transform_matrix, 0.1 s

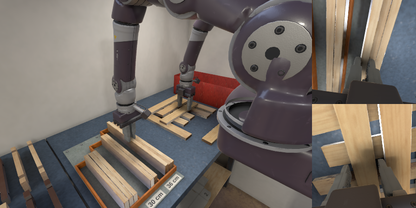R 487 -229 45, 1 0 -100, 100 1 1, 53. L 462 169 67, 2 -1 -100, 0 -100 1, 13. Base. Camera 31 448 456, 64 -63 -44, -71 -71 -2
right matrix: -0.009 1.000 0.006 0.487 1.000 0.009 -0.002 -0.229 -0.002 0.006 -1.000 0.045; gripper: 0.053
left matrix: 1.000 0.004 0.015 0.462 0.004 -1.000 -0.006 0.169 0.015 0.006 -1.000 0.067; gripper: 0.013
base: 0.000 0.000 0.000

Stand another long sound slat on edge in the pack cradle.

right matrix: -0.009 1.000 0.010 0.487 1.000 0.009 -0.003 -0.229 -0.003 0.010 -1.000 0.031
left matrix: 1.000 0.002 0.014 0.462 0.002 -1.000 -0.006 0.169 0.014 0.006 -1.000 0.068; gripper: 0.000
